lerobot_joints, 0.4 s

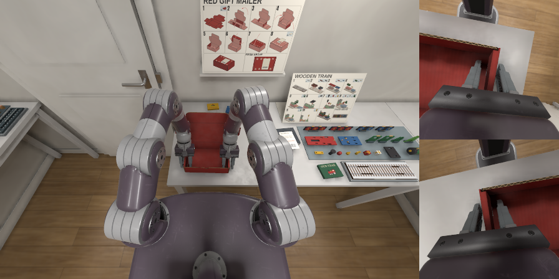R joints -13 65 0 102 10 40 4, 346 -98 23, -45 1 -89, 1 100 0, 36. L joints -9 57 16 91 6 42 2, 354 126 23, -45 0 -89, 3 100 -1, 36. Torso joints 750. Base. Head 0 57. Camera 6 0 813, 54 0 -84, 0 -100 0
{"right_j1.pos": -12.9, "right_j2.pos": 64.9, "right_j3.pos": -0.2, "right_j4.pos": 102.1, "right_j5.pos": 9.8, "right_j6.pos": 39.6, "right_j7.pos": 4.5, "right_grip.pos": 38, "left_j1.pos": -9.2, "left_j2.pos": 56.9, "left_j3.pos": 16.4, "left_j4.pos": 91.2, "left_j5.pos": 5.8, "left_j6.pos": 42.2, "left_j7.pos": 2.3, "left_grip.pos": 38, "t1.pos": 750.2, "forward.pos": 0.0, "left.pos": 0.0, "turn_left.pos": 0.0, "pan.pos": 0.0, "tilt.pos": 57.3}

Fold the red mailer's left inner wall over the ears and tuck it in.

{"right_j1.pos": -13.2, "right_j2.pos": 58.4, "right_j3.pos": 0.0, "right_j4.pos": 107.4, "right_j5.pos": 9.1, "right_j6.pos": 38.7, "right_j7.pos": 5.4, "right_grip.pos": 38, "left_j1.pos": -9.5, "left_j2.pos": 44.6, "left_j3.pos": 17.6, "left_j4.pos": 100.7, "left_j5.pos": 4.7, "left_j6.pos": 37.2, "left_j7.pos": 3.6, "left_grip.pos": 38, "t1.pos": 749.5, "forward.pos": 0.1, "left.pos": 0.1, "turn_left.pos": 0.0, "pan.pos": 0.0, "tilt.pos": 57.3}
